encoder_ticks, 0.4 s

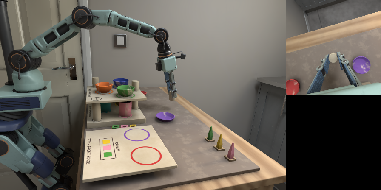R joints 18 52 -4 55 8 59 -21, 715 -222 102, 26 -1 -97, -4 -100 0, 30. Torso joints 328. Base. Camera 317 -1043 366, 27 91 -30, 96 -28 2
2253,2638,2007,2669,2143,2724,1810,30,328,0,0,2048

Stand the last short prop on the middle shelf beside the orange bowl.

2282,2505,2008,2755,2142,2776,1782,0,328,0,0,2048
